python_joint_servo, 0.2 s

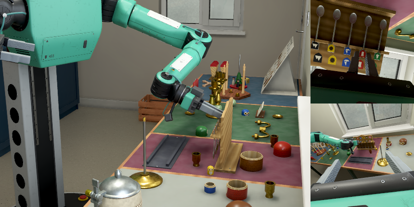R joints -5 24 50 142 -77 89 -19, 369 -326 364, 62 76 -23, 75 -65 -12, 110. L joints 65 32 -95 104 0 -94 107, 668 182 129, 83 38 -41, -42 91 -1, 16. Torso joints 612. Camera 1446 -1033 566, -63 73 -27, 76 65 -1
right.servo_j([-0.085, 0.416, 0.865, 2.477, -1.345, 1.558, -0.329])
right.gripper.move(0.110)
left.servo_j([1.127, 0.561, -1.666, 1.808, -0.008, -1.639, 1.862])
left.gripper.move(0.016)
torso.move(0.612)

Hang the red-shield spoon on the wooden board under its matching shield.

left.gripper.move(0.030)
